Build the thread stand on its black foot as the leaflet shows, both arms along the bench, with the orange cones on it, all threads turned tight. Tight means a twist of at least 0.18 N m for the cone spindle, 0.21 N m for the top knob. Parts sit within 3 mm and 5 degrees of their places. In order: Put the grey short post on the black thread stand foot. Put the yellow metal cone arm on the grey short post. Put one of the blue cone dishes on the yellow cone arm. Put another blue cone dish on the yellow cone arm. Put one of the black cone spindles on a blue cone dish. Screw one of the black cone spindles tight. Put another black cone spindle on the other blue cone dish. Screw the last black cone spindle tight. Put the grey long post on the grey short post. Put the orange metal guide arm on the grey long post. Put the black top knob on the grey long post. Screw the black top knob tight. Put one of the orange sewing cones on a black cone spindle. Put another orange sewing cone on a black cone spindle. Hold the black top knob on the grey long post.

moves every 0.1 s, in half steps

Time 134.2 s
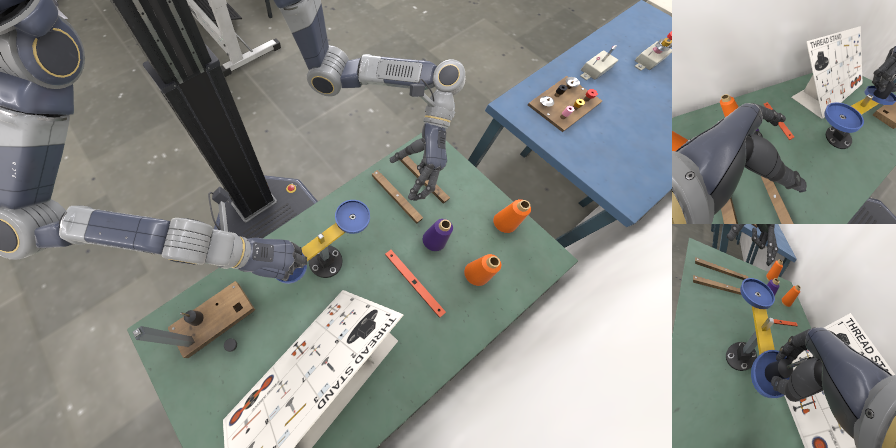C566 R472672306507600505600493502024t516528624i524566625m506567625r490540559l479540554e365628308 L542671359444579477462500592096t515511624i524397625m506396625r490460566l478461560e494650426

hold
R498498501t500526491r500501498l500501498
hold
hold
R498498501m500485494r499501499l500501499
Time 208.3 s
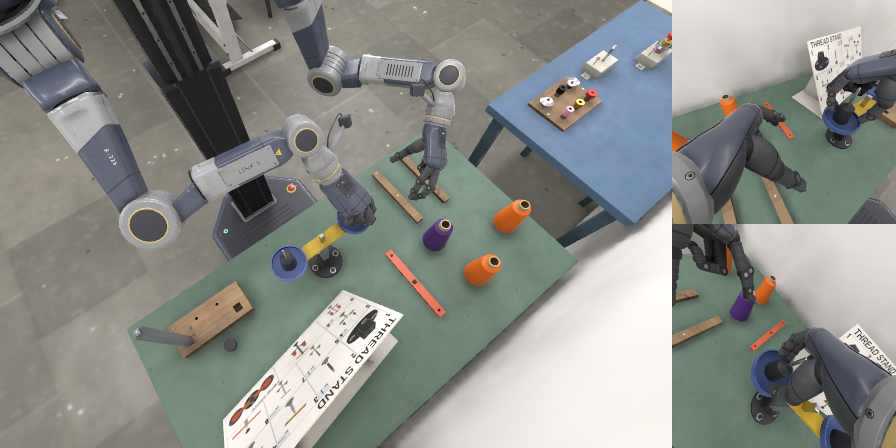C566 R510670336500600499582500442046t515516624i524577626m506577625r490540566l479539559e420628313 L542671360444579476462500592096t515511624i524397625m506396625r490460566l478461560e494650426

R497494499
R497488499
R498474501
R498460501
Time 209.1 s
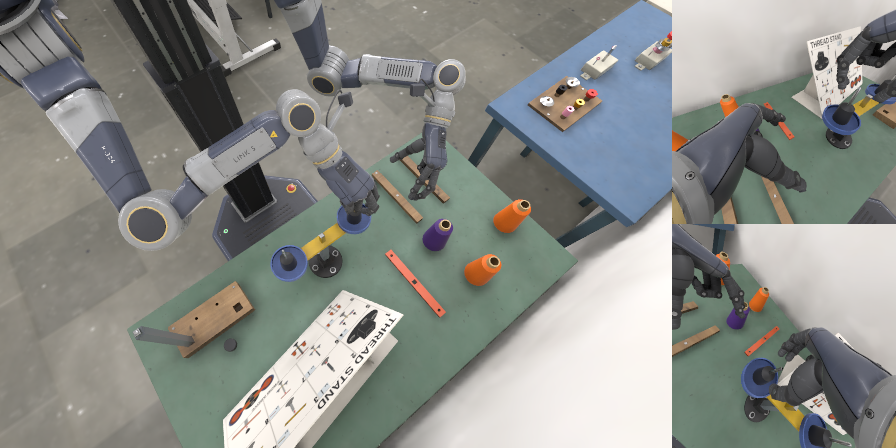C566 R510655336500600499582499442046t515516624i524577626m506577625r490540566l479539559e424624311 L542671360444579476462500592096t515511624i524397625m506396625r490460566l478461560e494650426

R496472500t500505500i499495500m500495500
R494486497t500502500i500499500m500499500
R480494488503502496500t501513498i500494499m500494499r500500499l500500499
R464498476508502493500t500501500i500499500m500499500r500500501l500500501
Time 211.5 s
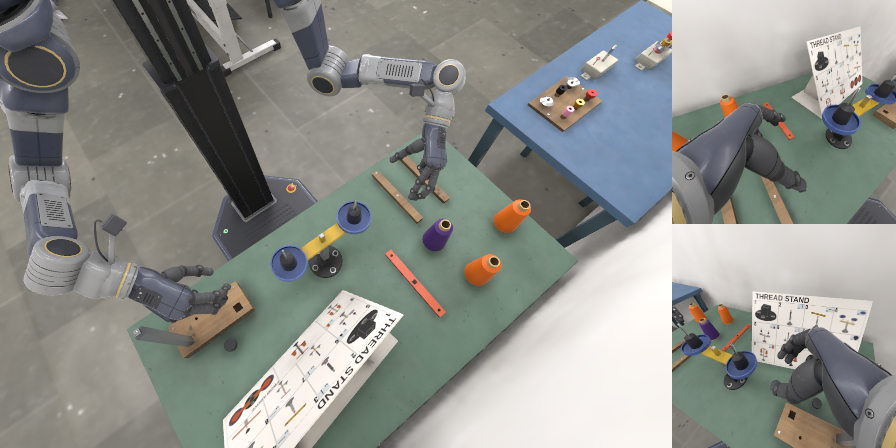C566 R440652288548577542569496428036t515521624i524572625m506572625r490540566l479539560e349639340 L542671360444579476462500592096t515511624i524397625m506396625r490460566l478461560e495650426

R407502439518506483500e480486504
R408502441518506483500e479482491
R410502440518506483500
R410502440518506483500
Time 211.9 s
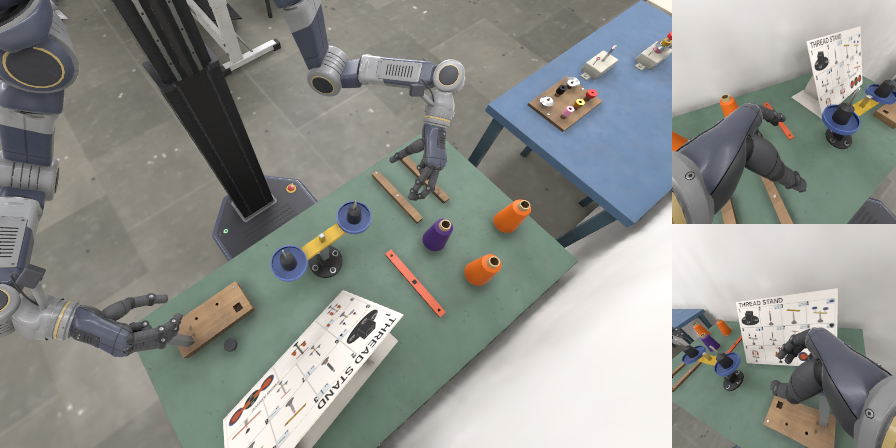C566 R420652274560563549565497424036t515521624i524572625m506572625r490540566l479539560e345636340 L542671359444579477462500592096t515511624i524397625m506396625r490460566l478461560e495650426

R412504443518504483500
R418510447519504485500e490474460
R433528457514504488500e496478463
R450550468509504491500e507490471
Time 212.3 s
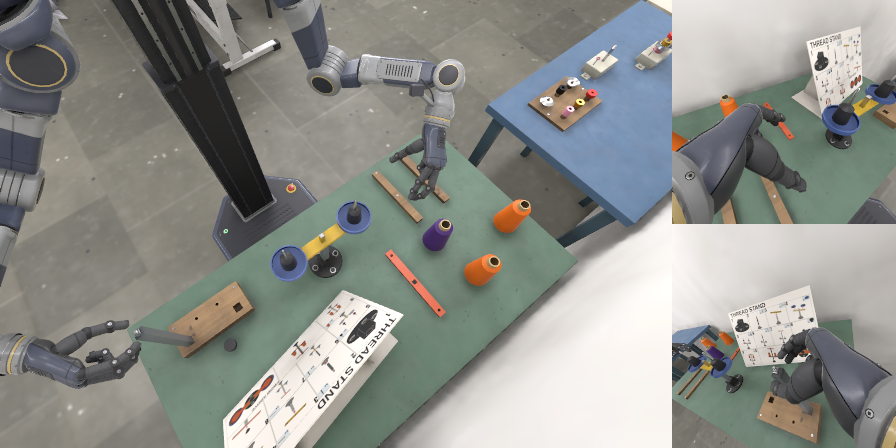C566 R403656263568549554563499422036t515521624i524572625m506572625r490540566l479539560e344632332 L542670359444579477462500592096t515511624i524397625m506396625r490460566l478461560e495650426

R473574483506502494500e516500475
R488590495
R496590502
R499578503
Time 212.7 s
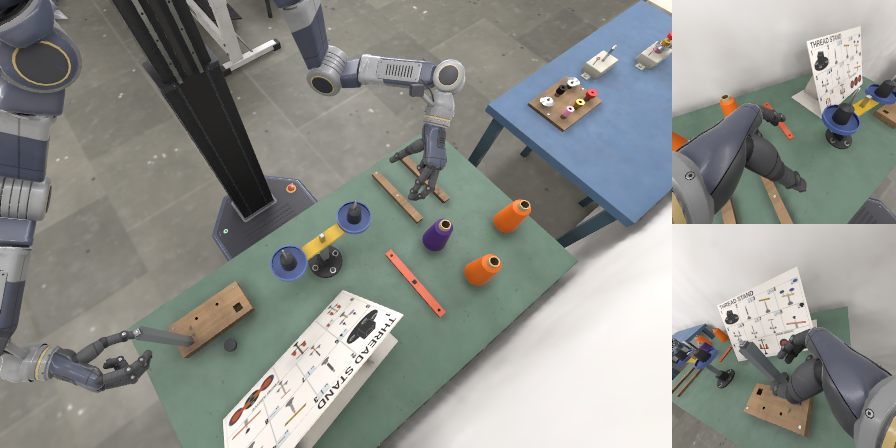C566 R401675261569547555562500422036t515521624i524572625m506572625r490540566l479539560e348633327 L542671359444579477462500592096t515511624i524397625m506396625r490460566l478461560e495650426

R499554503
R499532503
R499514503
hold
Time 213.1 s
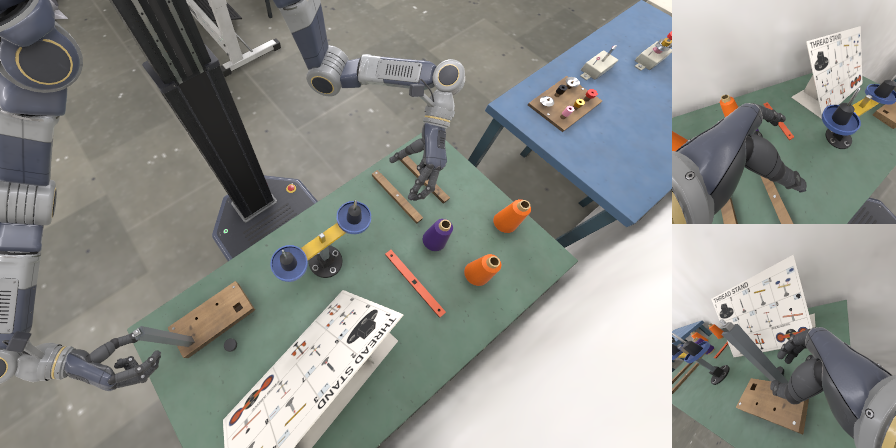C566 R401681261569547555562500422036t515521624i524572625m506572625r490540566l479539560e351634325 L542671359444579477462500592096t515511624i524397625m506396625r490460566l478461560e495650426

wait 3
R501498502
R504498503
hold
hold
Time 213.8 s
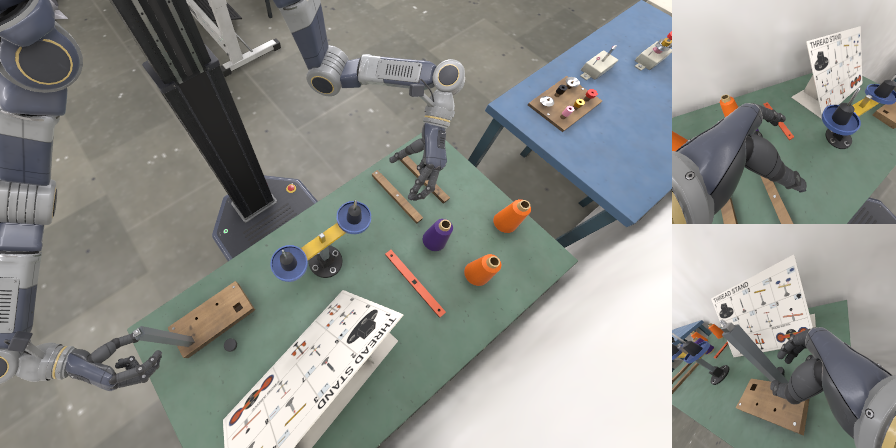C566 R401681261569548555562500422036t515521624i524572625m506572625r490540566l479539560e351634325 L542671359444579477462500592096t515511624i524397625m506396625r490460566l478461560e495650426

hold
R503502505
R510506510
R518510515502500499500
R522514520t500504500i500497500m500497500
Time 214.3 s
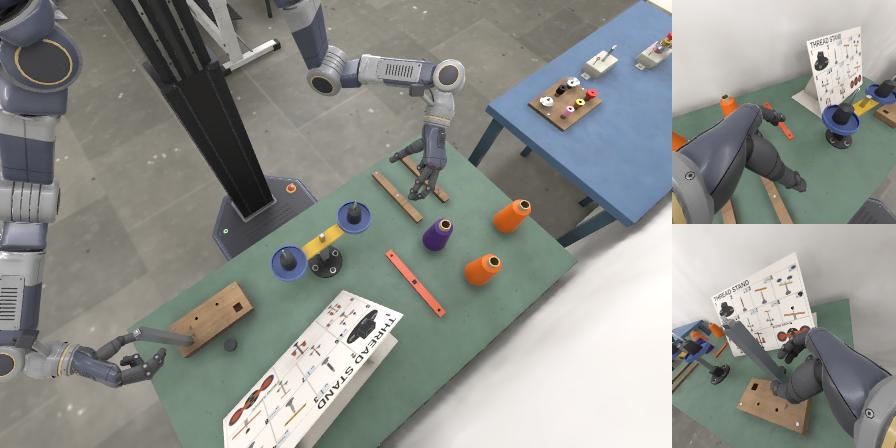C566 R403683263569547555562500422036t515521624i524572625m506572625r490540566l479539560e352635327 L542671359444579477462500592096t515511624i524397625m506396625r490460566l478461560e495650426

R520512519t500512500i500489500m500489500e501508513
R512508514t500512500i500489500m500489500
R506502506t500507500
Rt501507498i499497499m500497499r500500499l500500499
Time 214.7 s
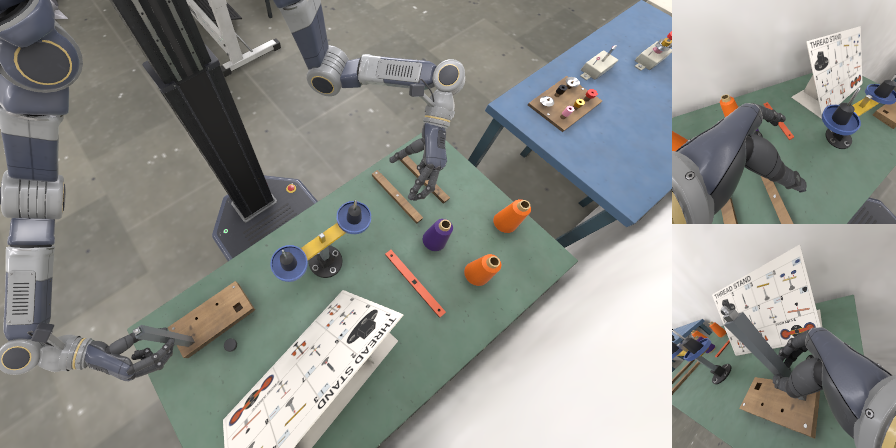C566 R407685266569547555562500422016t515531625i524562625m506562625r490540566l479539560e352637329 L542671359444579477462500592096t515511624i524397625m506396625r490460566l478461560e495650426

Rt502521492i498492497m499492496r500500497l500500497
Rt504533484i498485494m499486493
Rt504533484i498483493m499485492r500500497l500500497
Rt505533483i497481492m499482491r500500497l501500498
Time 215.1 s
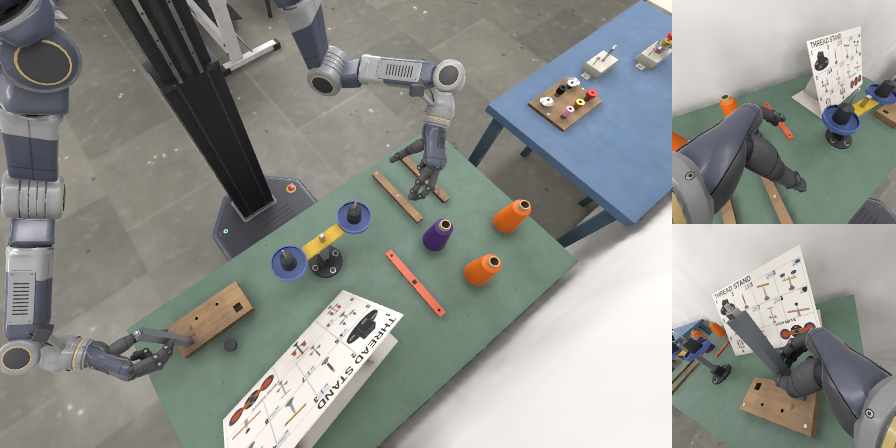C566 R407685266569547555562501422012t515535623i524562625m506562625r490540563l479539557e352637329 L542671359444579477462500592096t515511624i524397625m506396625r490460566l478461560e495650426

Rt505533484r500500497l501501498
Rr500500497l500501498
Rr500500497l500500498
Rl500500498
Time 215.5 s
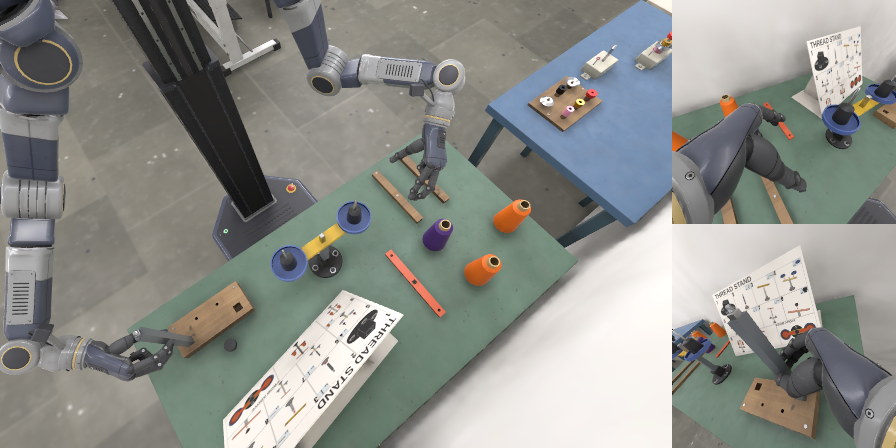C566 R407685266569547555562500422012t514535623i522562625m504562624r491540559l479540554e353637329 L542671359444579477462500592096t515511624i524397625m506396625r490460566l478461560e495650426

Rt505533484i499481493r500501498l500501498
R499492503
R499482503
R501462502t505532484i498482493m502483492r499501499l500501499
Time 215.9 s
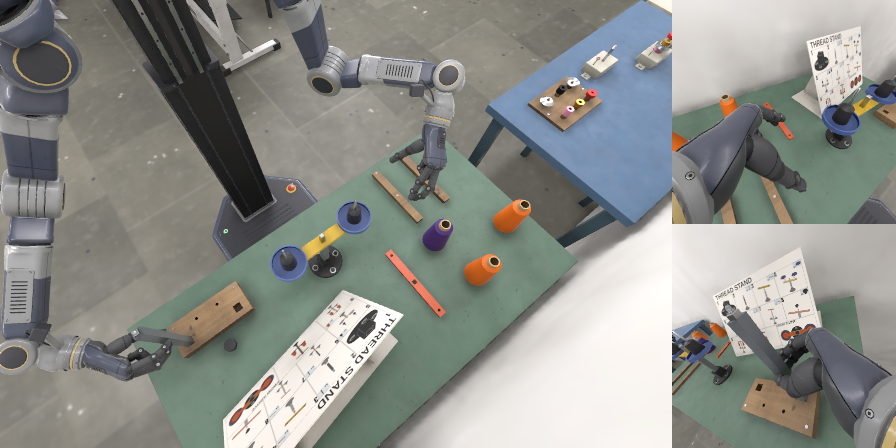C566 R407682266569547555562501422012t514535623i523561625m504562624r491541558l479541552e352637330 L542671359444579477462500592096t515511624i524397625m506396625r490460566l478461560e495650426

R501448502
R506442506t504531485i498483493m501484492r499501499
R516444512t504530486r500501499l500500499
R530446522t504529487i498484494m498484493e492506527
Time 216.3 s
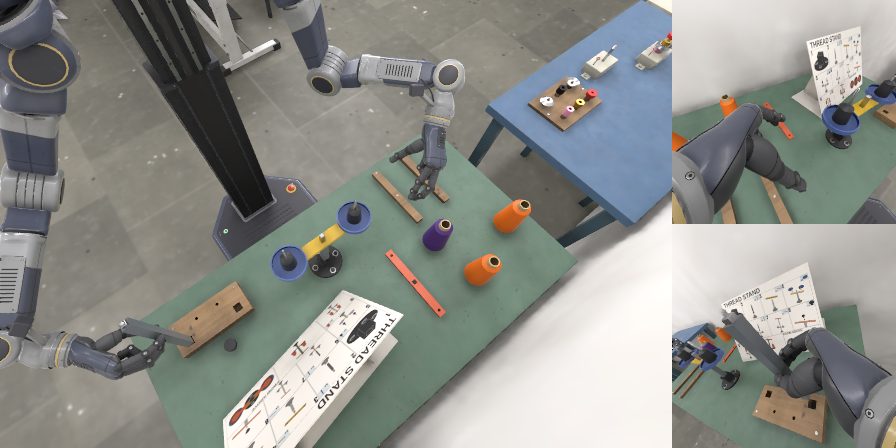C566 R409670267569547555562501422012t514535623i523561625m508562625r490542556l478542551e350637334 L542671359444579477462500592096t515511624i524397625m506396625r490460566l478461560e495650426

R545442532t504528487i498485494m498485493r500501499e495510532
R556434540t504528488e501514536
R563428543500502500500e504512532
R566426546t504527489i498486495m498485493e505510527
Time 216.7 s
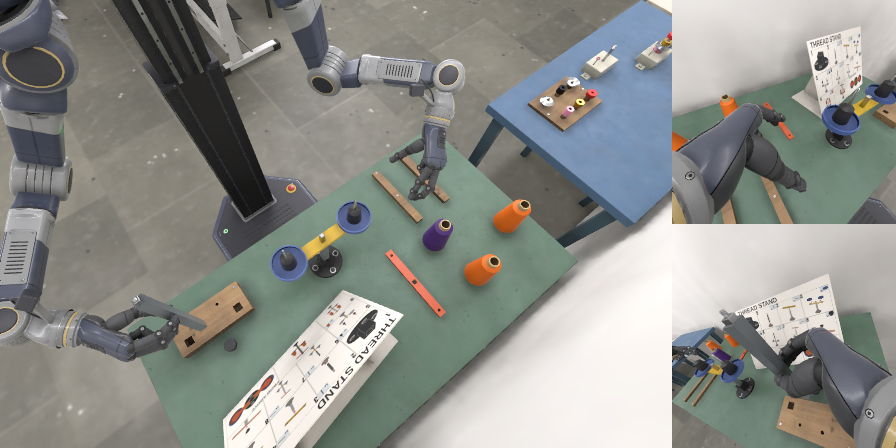C566 R422656276569547554561501421012t514534624i524561625m508562625r490543556l478542551e349640341 L542670359444579477462500592096t515511624i524397625m506396625r490460566l478461560e495650426

R566424546t505526489e506508515
R565424544i498487495m498486493e506506506
R563424545e504502498
R564426547e501498490
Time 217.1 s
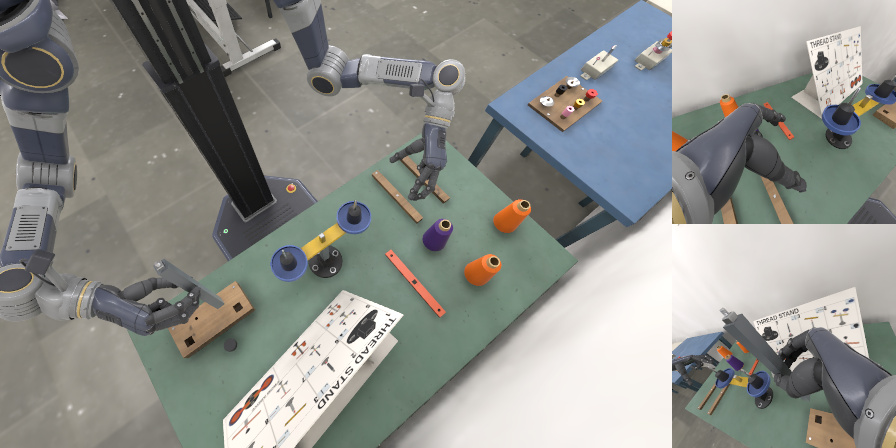C566 R437639286569547554561501421012t514534624i524561625m506562625r490543556l478542551e350641344 L542671359444579477462500592096t515511624i524397625m506396625r490460566l478461560e495650426

R565426544e500494479
R565426544t505528488i497486495e499490469
R563426545e499486457
R563424545e501480444
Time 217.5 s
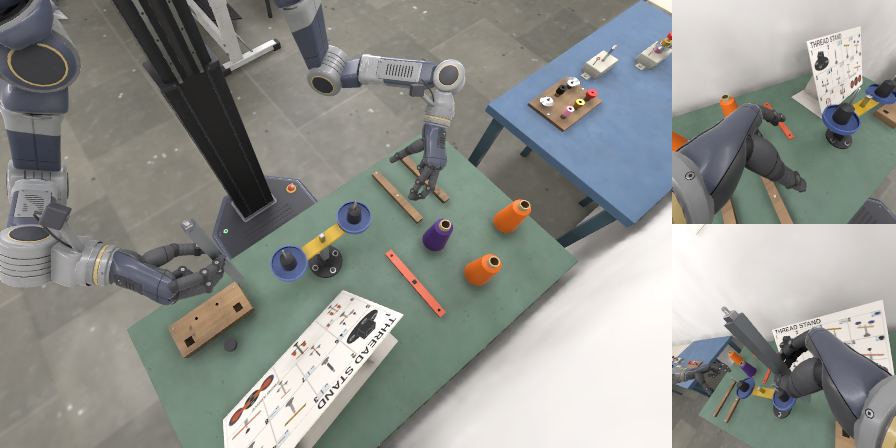C566 R452623295569547555562501421012t514534624i523561625m506562625r490543556l478542551e350639336 L542671359444579477462500592096t515511624i524397625m506396625r490460566l478461560e495650426

R565424544499502498500e505474434
R565426544e513468424
R563426545e523460417
R563428545i498485494m500485493e534454413
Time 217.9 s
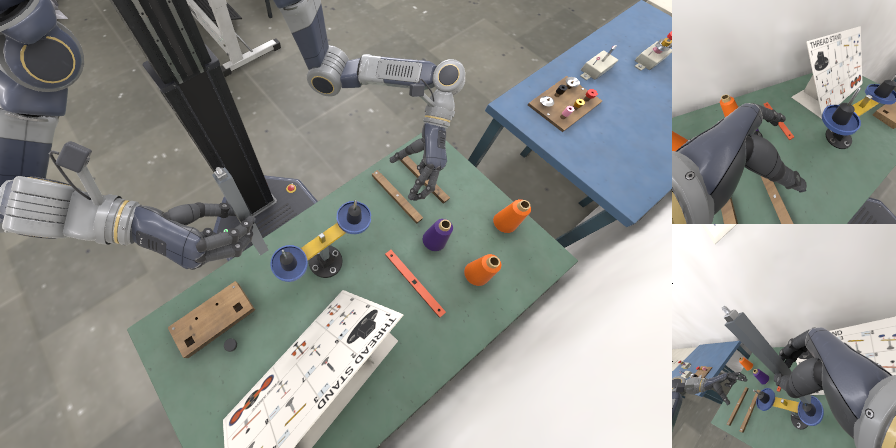C566 R467607305569548554561500421012t514534624i523561625m506562625r490543556l478542551e353631319 L542671359444579477462500592096t515511624i524397625m506396625r490460566l478461560e495650426

R563434543e546454418
R557460542e549470439
R551494536e544492469
R542534531e533522502
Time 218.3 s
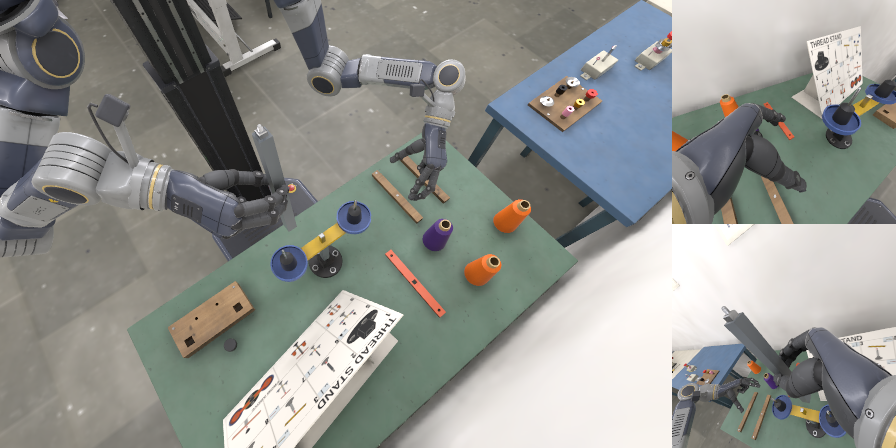C566 R479601312570548554561500421012t515534624i522561625m508561624r490543556l478542551e363624306 L542671359444579477462500592096t515511624i524397625m506396625r490460566l478461560e495650426

R536568528e520544532
R532588526e512556551
R530594522e508554557
R526586522e507544553
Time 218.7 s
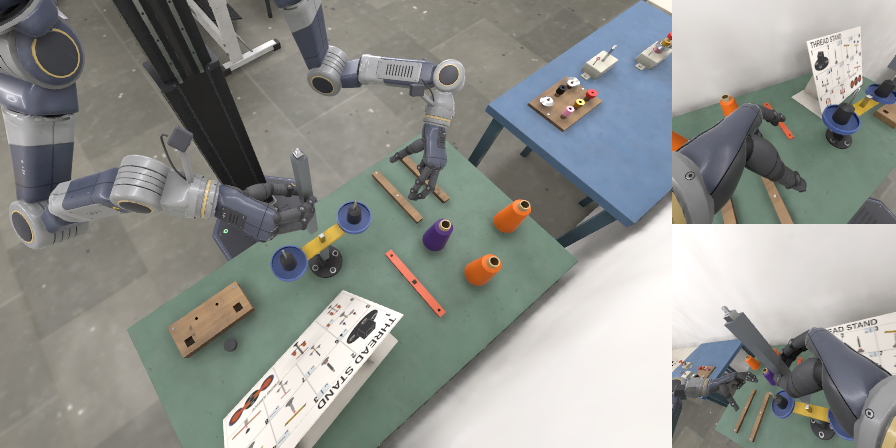C566 R487619318570547554561500421012t515534624i522561625m508561624r490543556l478542551e367635315 L542671360444579477462500592096t515511624i524397625m506396625r490460566l478461560e494650426

R521572518e505532543
R514552513e504520528
R507530508
R502512504
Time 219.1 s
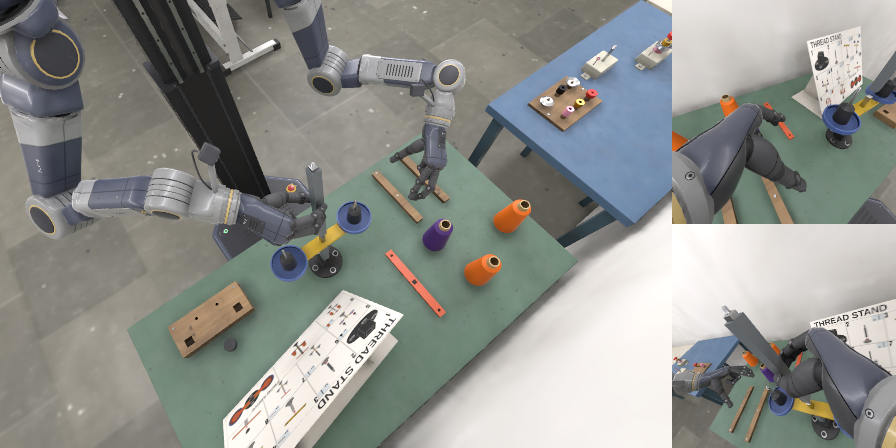C566 R491631321570547554561500421012t515534624i522561625m508561624r490543556l478542551e367640323 L542671360444579477462500592096t515511624i524397625m506396625r490460566l478461560e495650426

hold
R496498502
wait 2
R498500501
R498504501502500499500
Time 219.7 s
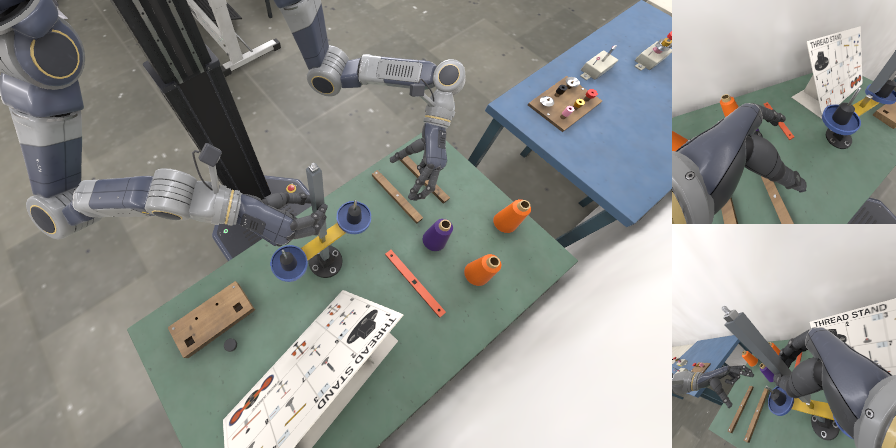C566 R491632321570547554561500421012t515534624i522561625m508561624r490543556l478542551e367640323 L542671360444579477462500592096t515511624i524397625m506396625r490460566l478461560e495650426

R497508499
R497510499502500499500
R498508501504502498500
R498504501
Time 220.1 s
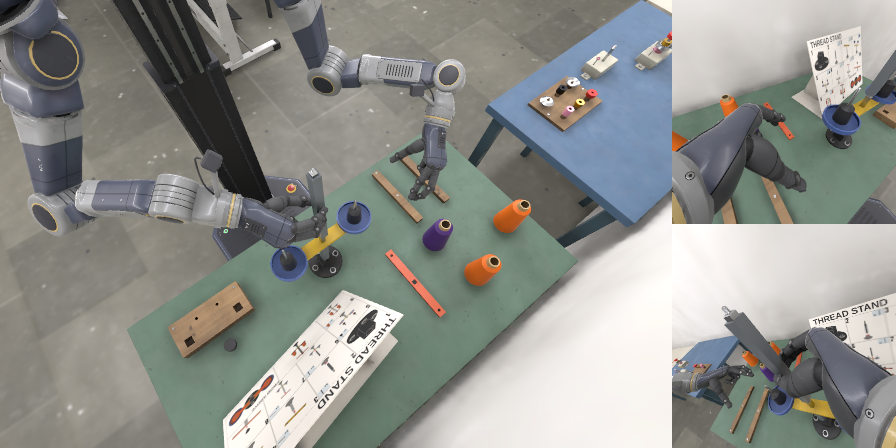C566 R491634320571545554560501420012t515534624i522561625m508561624r490543556l478542551e367641325 L542671359444579477462500592096t515511624i524397625m506396625r490460566l478461560e495650426

R498506501
R498510501
R496508502
R496506502
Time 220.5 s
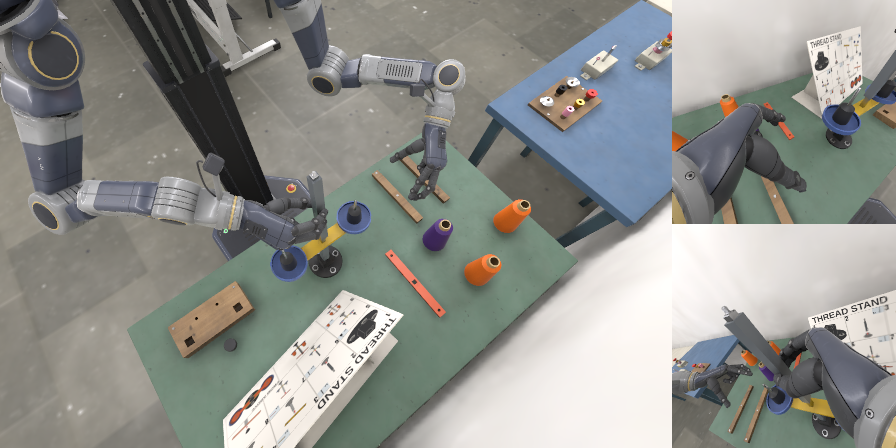C566 R491636320571545554560501420012t515534624i522561625m508561624r490543556l478542551e366642326 L542671359444579477462500592096t515511624i524397625m506396625r490460566l478461560e495650426

hold
R498500501
hold
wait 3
R496498502
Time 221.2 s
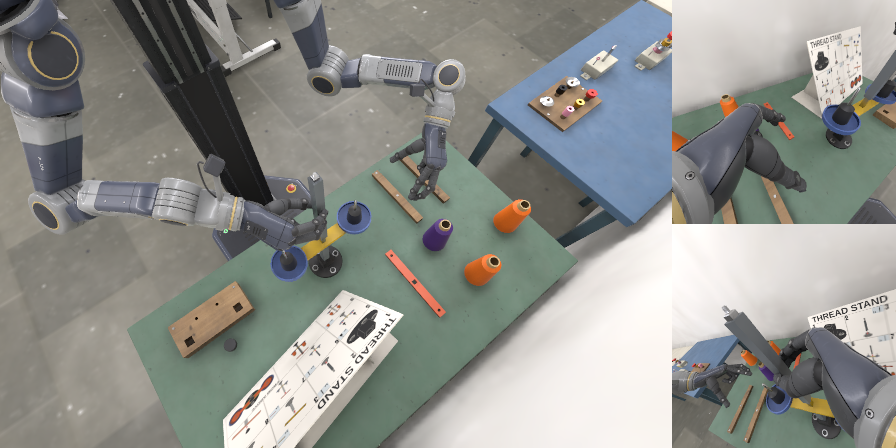C566 R491636320571545554560501420012t515534624i522561625m508561624r490543556l478542551e366642326 L542671359444579477462500592096t515511624i524397625m506396625r490460566l478461560e495650426

R495498503
hold
hold
hold
R498502501
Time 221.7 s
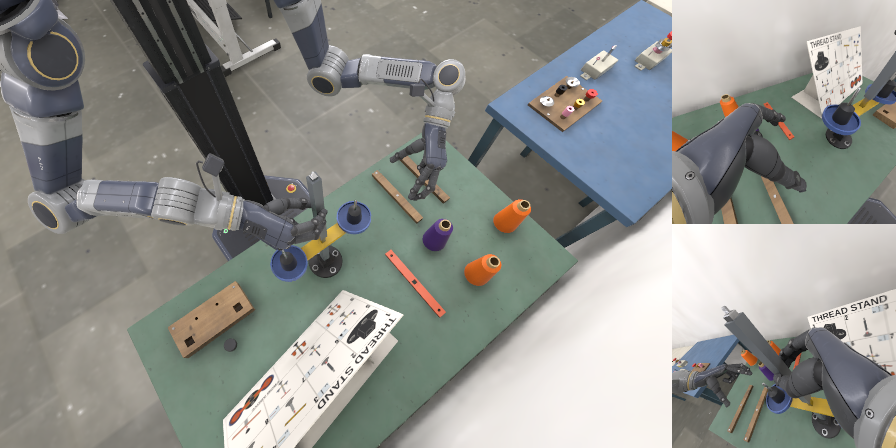C566 R491636321571545554560501420012t515534624i522561625m508561624r490543556l478542551e366642326 L542671360444579477462500592096t515511624i524397625m506396625r490460566l478461560e495650426

R498508501
R498514501
R496520502
R496522502
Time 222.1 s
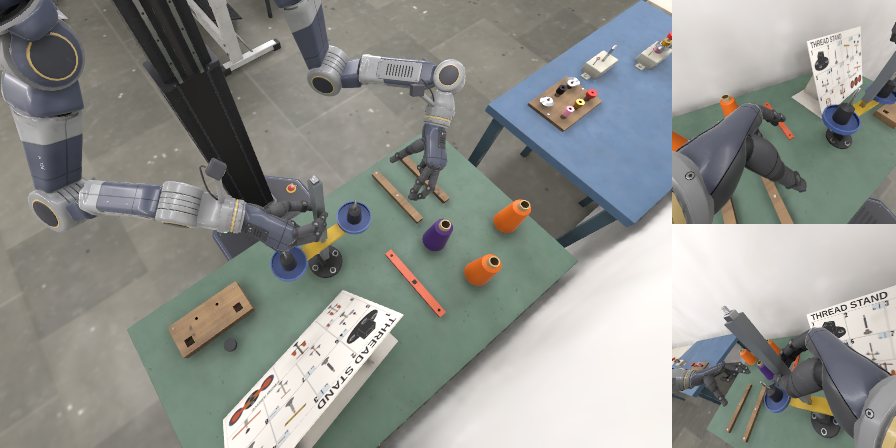C566 R491640321571545554560501420012t515534624i522561625m508561624r490543556l478542551e365642328 L542671359444579477462500592096t515511624i524397625m506396625r490460566l478461560e495650426

R498522501
R498516501i499486495m498485493
R496508502
hold
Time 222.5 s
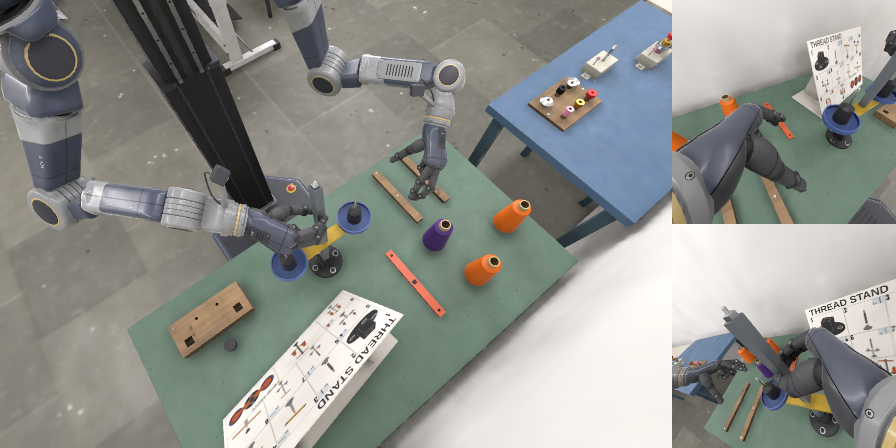C566 R491644321571545554560501420012t515534624i523561625m507561624r490543556l478542551e364642329 L542671359444579477462500592096t515511624i524397625m506396625r490460566l478461560e495650426

hold
R498498501
Rt504527488i499487495m498486493
hold
Li499498499m500506500
Lt500501500i496497499m499526495
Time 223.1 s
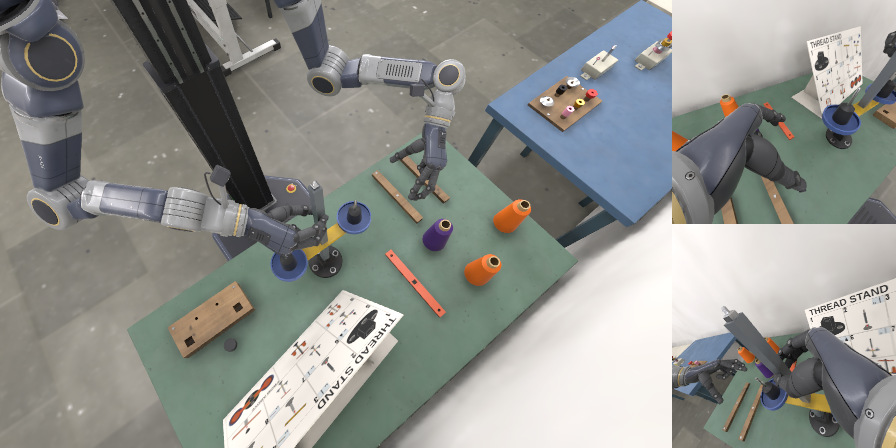C566 R491644321571545554560501420012t515534624i525561625m506561624r490543556l478542551e364642329 L542671359444579477462500592096t515511624i524398625m506397625r490460566l478461560e495650426

Li493497499m499550476
Lt500501499i493496498m500551455
Lt500501500m501530461
Lm501510478
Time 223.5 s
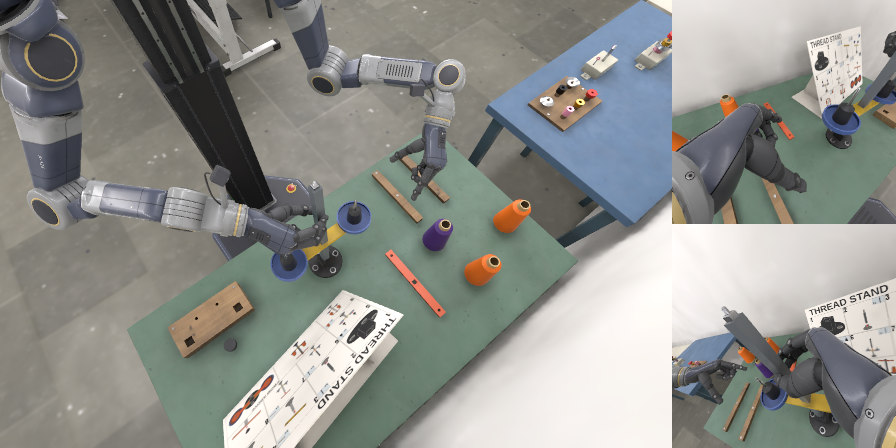C566 R491644321571545554560501420012t515534624i525561625m505561624r490543556l478542551e364642329 L542671360444579477462500592072t515512623i516394624m506455584r490460566l478461560e495650426

Li499500500m501502493
Lm500501494
hold
Rt503521492i498491497m500490496 L498498501t500494501i500504501
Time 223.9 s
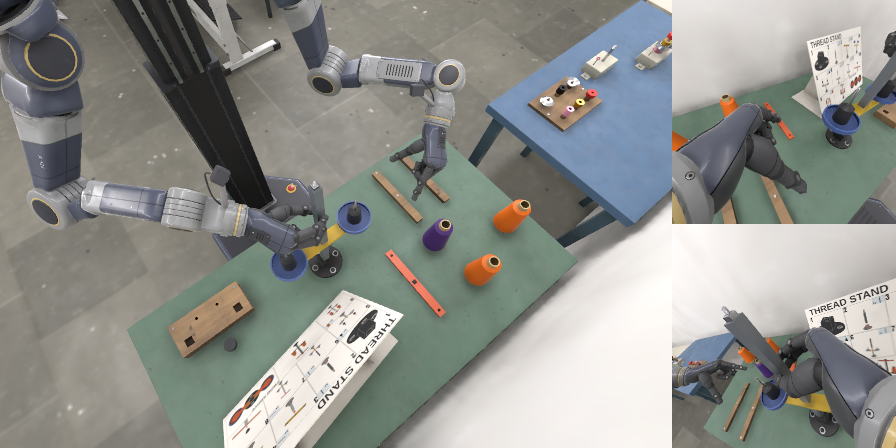C566 R491644321571545554560501420012t515534624i525561625m505561624r490543556l478542551e364642329 L542671359444579477462500592072t515512623i515394624m506457575r490460566l478461560e495650426

Rt501507498i499497499m500496499 L498490501t500486502i500512502
Rt500499500i500501500m500501500 L498476501t500485501i500511501
Rt500498500i500502500m500502500 L498456501i500513495
Rt501497500i500503500m500503500 L498440501i500512490
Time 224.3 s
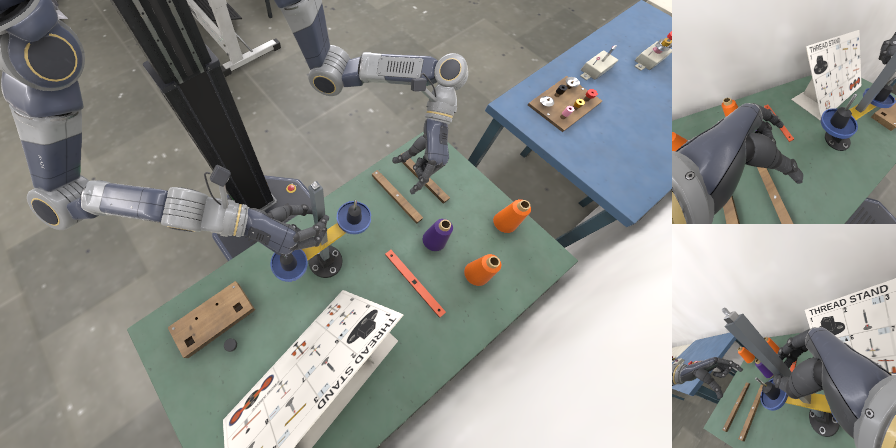C566 R491644321571545554560501420016t514532624i525563625m506563625r490543556l478542551e364642329 L542665359444579476462500592049t515497626i515409624m506457574r490460566l478461560e496650426

Rt501497500i500504500m500504500 L499432503i501513483
R496500500t501490500i500509500m500509500r500500503l500498504 L498434501t500501497i501511487
R491496496i499507500m500507500r500499504l500499503 L498452501t500495493i501510493
R483490489r500498507l501498506 L498472501t500489485i500503499e516494505
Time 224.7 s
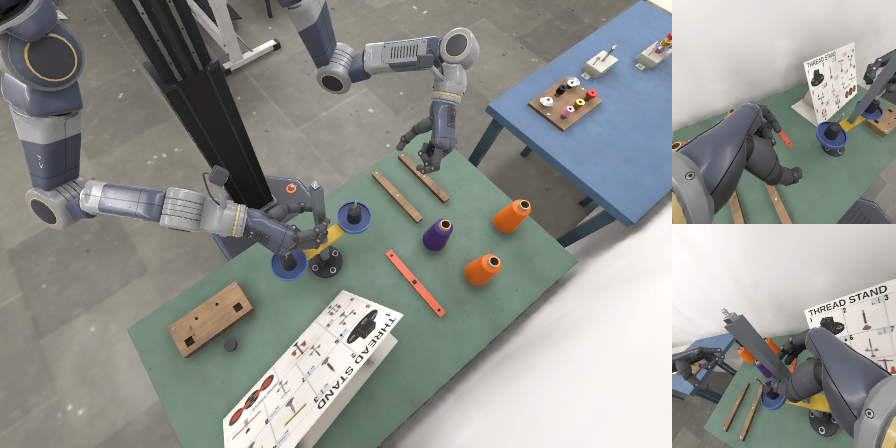C566 R490643320571545554560501420033t515523624i525571625m506571625r490542558l478541553e363642328 L542652360444579477462500592038t516494623i516425608m506457574r490460566l478461560e501648425

R470484478r500499504l501500503 L496486502t500490484i500504500
R457478471r500501504l500500503e459462470 Lt500491489i500502500
R448482463r500500502l500500502e447452470 L498498501t500494496i500501499
R441490459500498500500r500500502e444452481 Lt500497500i501506498m500500499r500500499l501500499
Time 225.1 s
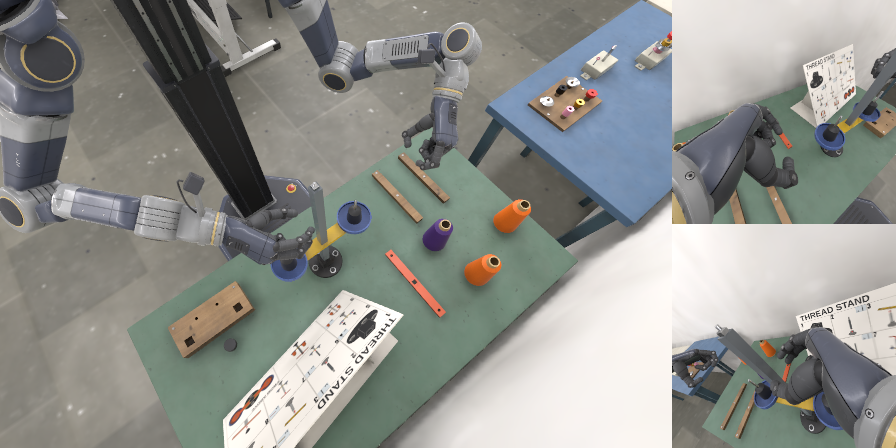C566 R482640313571545554560501420036t515521624i524572625m506572625r490542564l478540557e354635323 L542651360444579477462500592023t516481607i517429608m506457574r490460566l478461560e502647426

R439494456 Lt501499499i500501500m500499500r500500501l501500500
R439498456r500499501l500500501 Lt501497498i501503499r500499500
R454500466r500499501 Lt501490496i501507497m500500498r500499498l500500498
R472500481r500499501 Lt500499499i500499500m500500501r500499500l499500500
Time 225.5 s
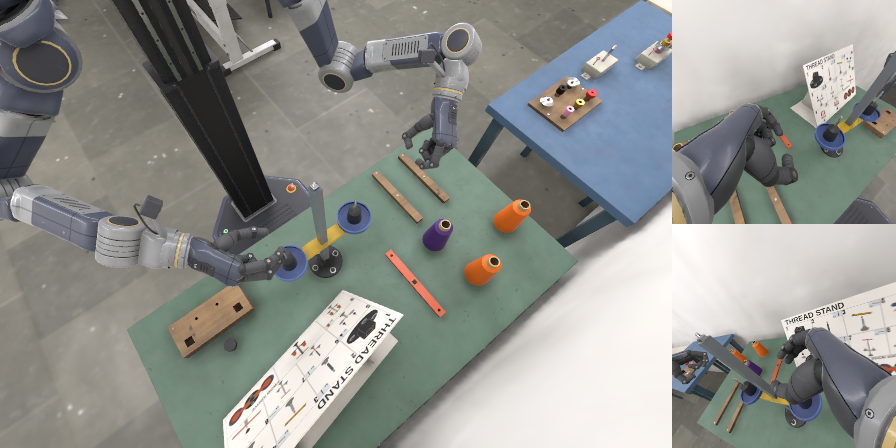C566 R469639304571545554561501420036t515521624i524572625m506572625r490540565l478540559e344627324 L542651360444579477462500592016t517476605i518433606m506456573r490459565l479461559e502647426

R487500493l501499501 Lt500501501i499496502r500500501l500500501
Ll500500501
hold
Li500499500
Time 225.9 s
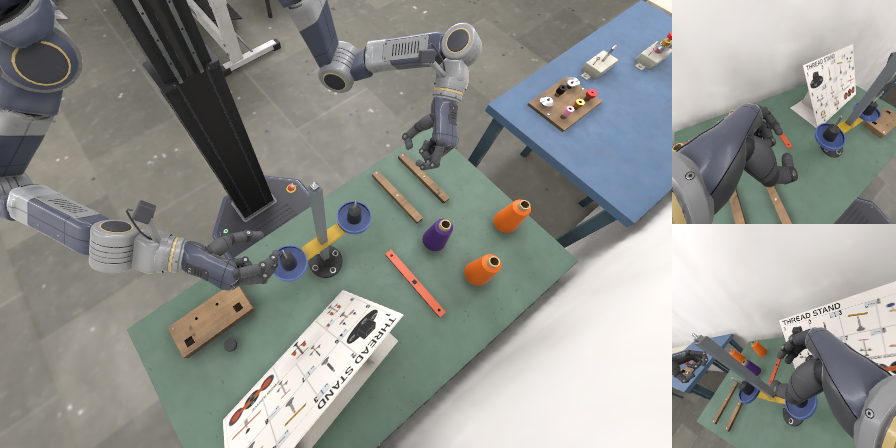C566 R468639303571545555561501421036t515521624i524572625m506572625r490540566l479539560e343627325 L542651360444579477462500592019t517477606i517430608m506456575r490459566l478461560e502647426

B501500500
B508503500
B520508500
B532513500
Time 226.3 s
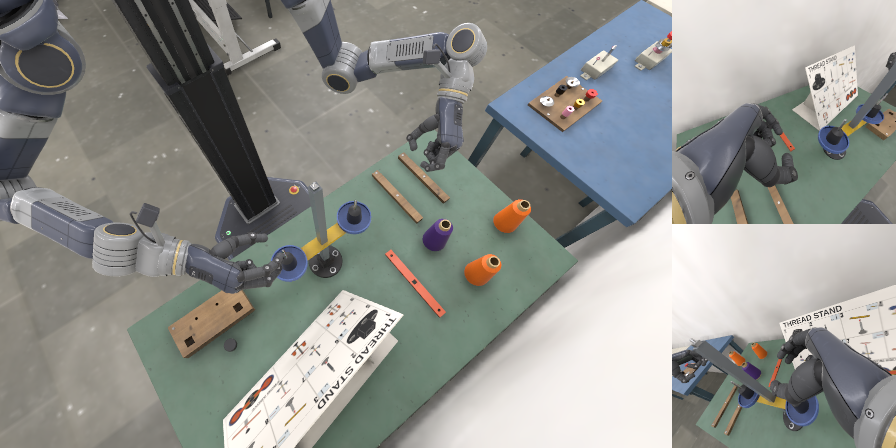C566 R470639301571545554561501421036t515521624i524572625m506572625r490540566l479539560e347627323 L544650358444579476462501592019t517477606i517429608m506456575r490459566l478461560e506647424

B541516501
B545518501
B543517500
B536514500
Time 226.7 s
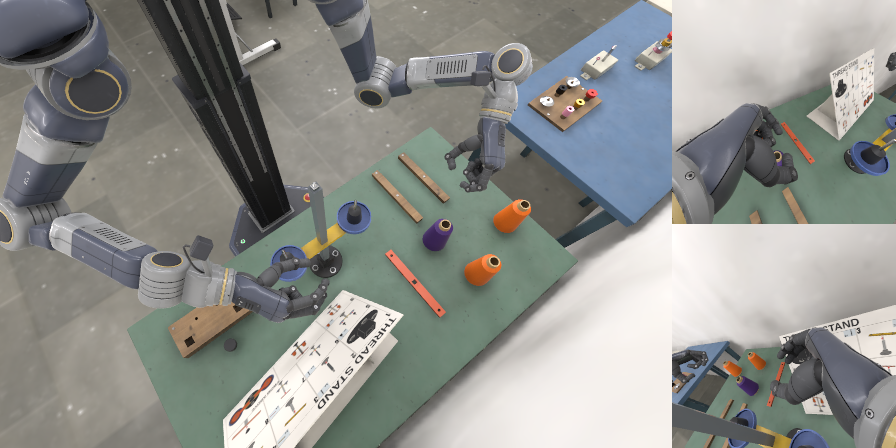C566 R492640288570545555561502421036t515521624i524572625m506572625r490540566l479539560e365627312 L566651345443579477462500592019t517477606i517429608m506456575r490459566l478461560e523647413

B526510500
B513505500
hold
hold
